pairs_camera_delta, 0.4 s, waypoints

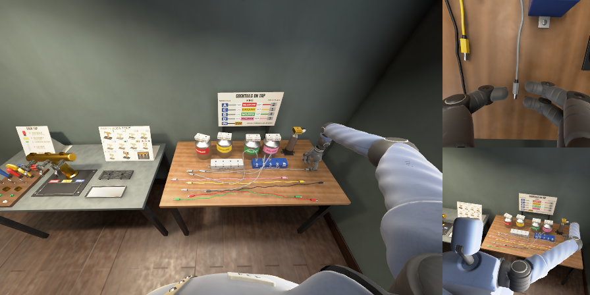R 684 145 1163, 0 71 70, 1 -70 71, 27, tips 0 -26 159, 15 24 160, -15 24 160. Base. Camera 970, -1 -72 -70

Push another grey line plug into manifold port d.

position x=-4 y=+28 z=+34 rotation rx=-0.5 ry=+0.3 rz=-0.3 grip=+1 thumb thumb_x=+0 thumb_y=+0 thumb_z=+0 index index_x=+0 index_y=+0 index_z=+0 middle middle_x=+0 middle_y=+0 middle_z=+0 | base forward=+0 left=+0 turn_left=+0.0
